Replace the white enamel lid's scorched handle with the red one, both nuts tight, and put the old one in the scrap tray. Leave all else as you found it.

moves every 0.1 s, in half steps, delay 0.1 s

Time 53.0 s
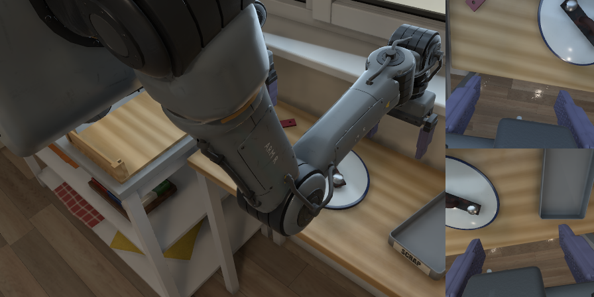C542 R564661413500600500571500430094e502613348 L496659461500600500572500430094e414615423

hold
B502503505
B505512517
B510524533
B515534548
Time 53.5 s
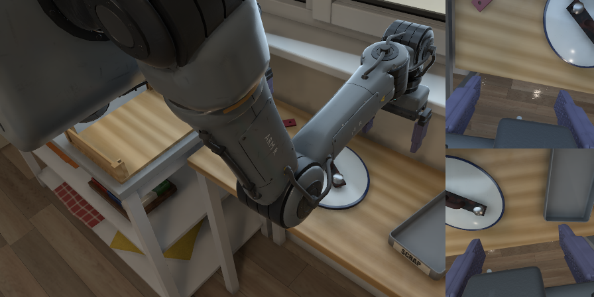C542 R560661425500600500575500434094e501613357 L489659469500600500575500434094e409615427

B518542558
B519546564
B519547566
B518546564
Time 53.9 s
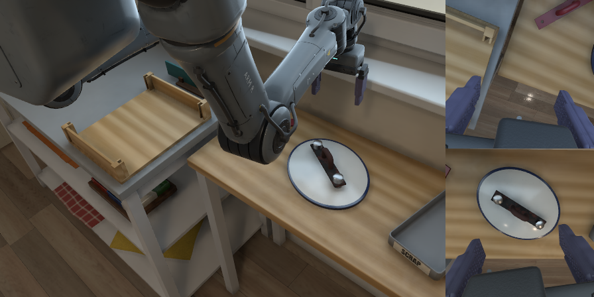C542 R536661468500600500586500450094e492613390 L458659498500600500586500450094e388615441

B516541557
B513532545
B509521531
B505510515
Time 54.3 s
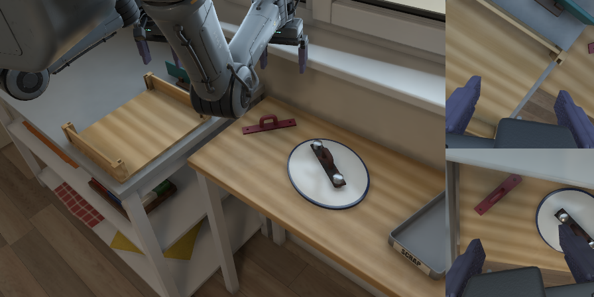C542 R513661497500600500593500463094e481613412 L431659515500600500593500463094e371615448

hold
hold
hold
hold
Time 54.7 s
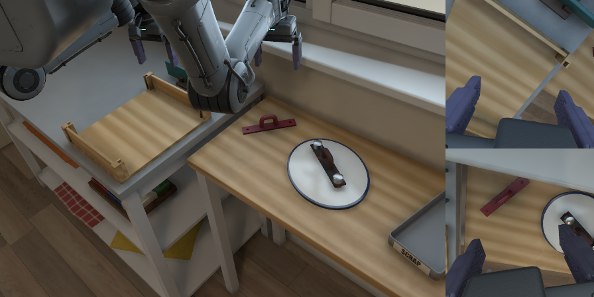C542 R513661497500600500593500463094e481613413 L431659515500600500593500463094e370615448

hold
hold
hold
R500506500e500506500 L500506500e500506500
R500522500e500522500 L500522500e500522500
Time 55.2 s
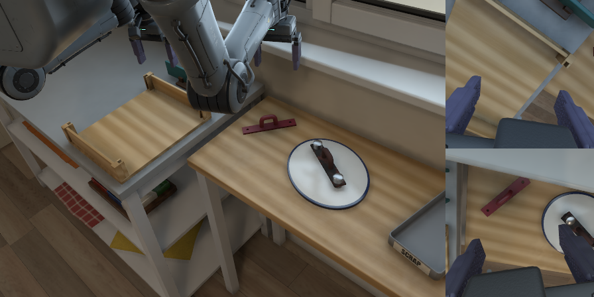C542 R512661498500600500593500463094e480613413 L430659515500600500593500463094e370615448

R500538500e500536500 L500538500e500536500
R499544498e500542500 L499544498e500542500
R500542500e500542500 L500542500e500542500
R500536500e500540500 L500536500e500540500
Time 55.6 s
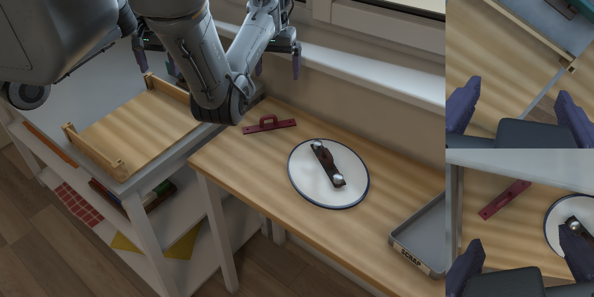C542 R512671498500600500593500463094e480622413 L430669515500600500593500463094e370624448

R500522500e500528500 L500522500e500528500
R500506500 L500506500
hold
hold
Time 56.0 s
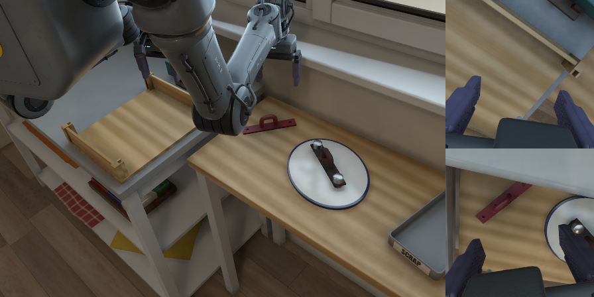C542 R512673498500600500593500463094e480625413 L430671515500600500593500463094e370627448

hold
R501508481500524500460
R505514464500550500460
R514518459500564500460
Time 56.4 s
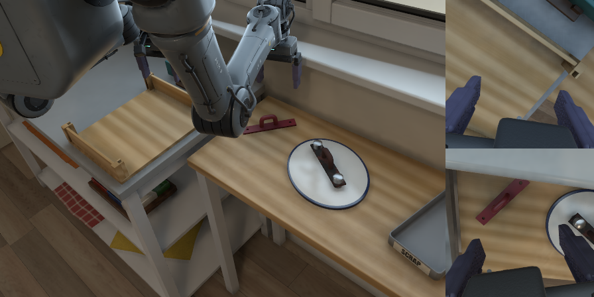C542 R513675494500600500584500446094e480627410 L430671515500600500593500463094e370627448

R523520465500572500500
R528520467500576500500
R528522465500576500460
R528522465500576500468
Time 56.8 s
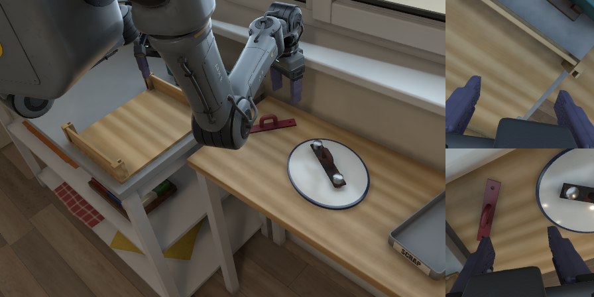C542 R519679486500600500541501409054e480628404 L430671515500600500593500463094e370627448

R528520465500574500500
R528520465498574501500
R528522465498576501500
R528520467499576498500
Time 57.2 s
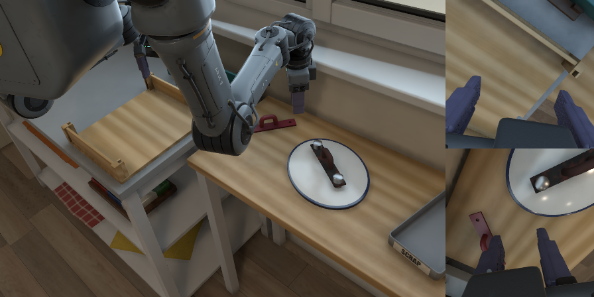C542 R525684478499600500483500401036e481628402 L430671515500600500593500463094e370627448

R528520467499574498500
R528522465500576500500
R528520465500574500500
R525518468500568500500
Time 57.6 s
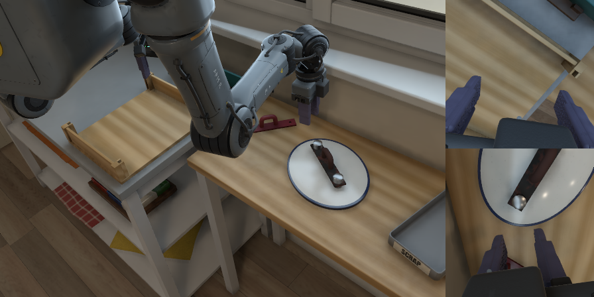C542 R531689471500600500431500428036e480628402 L430671515500600500593500463094e370627448

R522516473500560500500
R513510486498536501500
hold
R500500500499500498500
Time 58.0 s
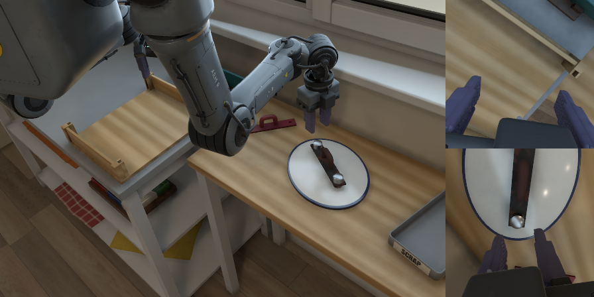C542 R534691467499600500413499451036e480628403 L430671515500600500593500463094e370627448

R500500500
R500500500
hold
hold
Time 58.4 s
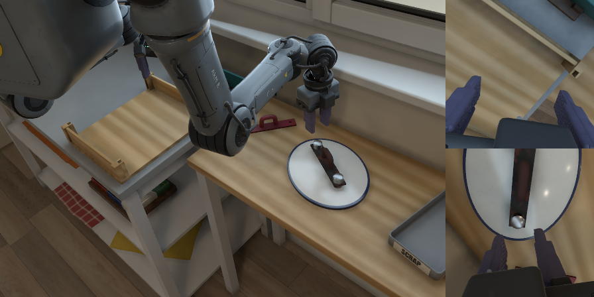C542 R534691467500600500413500450036e480628403 L430671515500600500593500463094e370627448

hold
R502500499
hold
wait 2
R501524502
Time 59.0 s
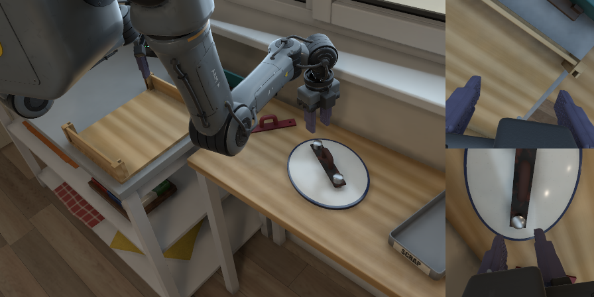C542 R534691467500600500413500450036e480628403 L430671515500600500593500463094e370627448

R503550503
R499562504
R499562502
R498552501
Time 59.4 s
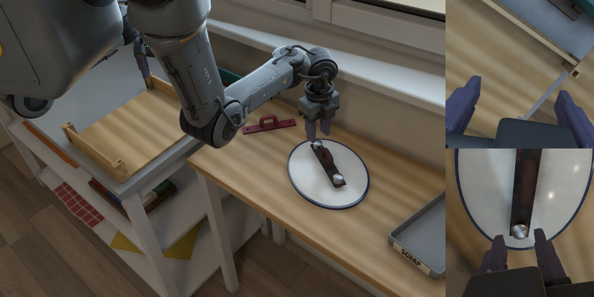C542 R535704468500600500413500450036e474627411 L430671515500600500593500463094e370627448

R498538501
R500520500
R500506500
hold
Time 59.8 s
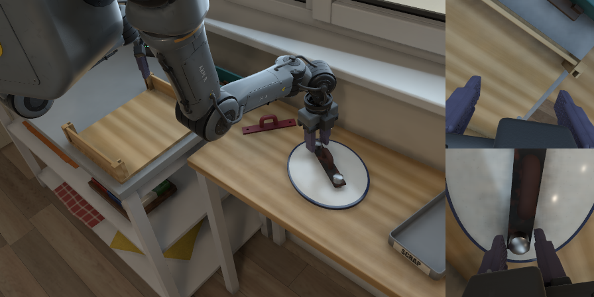C542 R535709468500600500413500450036e473626413 L430671515500600500593500463094e370627448

R500500500500500500464
hold
hold
hold
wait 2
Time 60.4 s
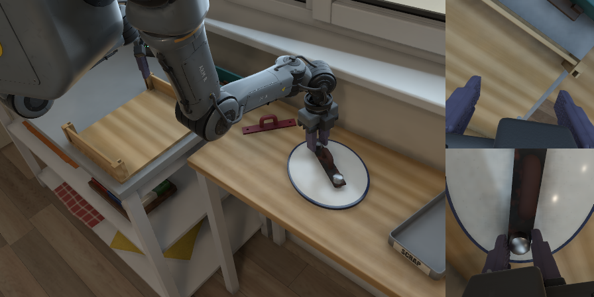C542 R535709468500600500413500450024e473626413 L430671515500600500593500463094e370627448

hold
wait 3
R500502500500486500500
R502502499500468500500
R502504499500440500500
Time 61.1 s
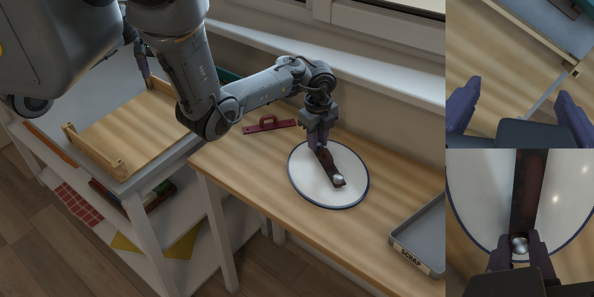C542 R535709468500600500417500444023e474626412 L430671515500600500593500463094e370627448

R502504499500422500500
R499504498500444500500
hold
hold
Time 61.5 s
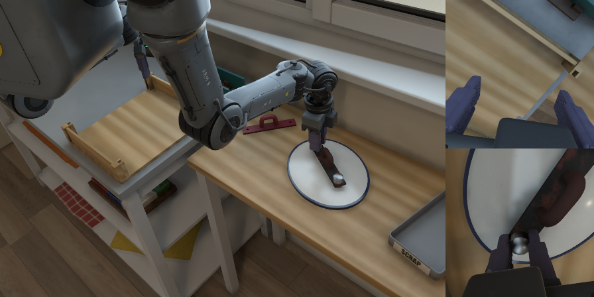C542 R535709468500600500448500415023e475627408 L430671515500600500593500463094e370627448

hold
R502502499500452500500
R502502499500406500500
R501502498500392500500
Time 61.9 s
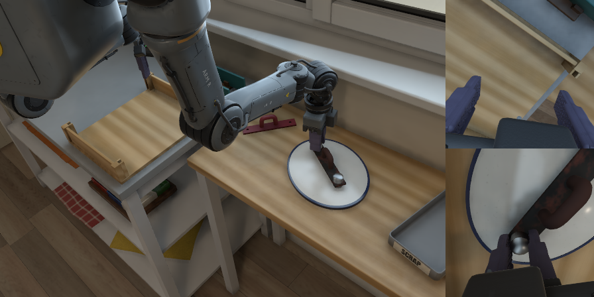C542 R535709468500600500471500404023e477628405 L430671515500600500593500463094e370627448

R499502498500388500500
R499502498500388500500
R499502498500388500500
R499502498500390500500
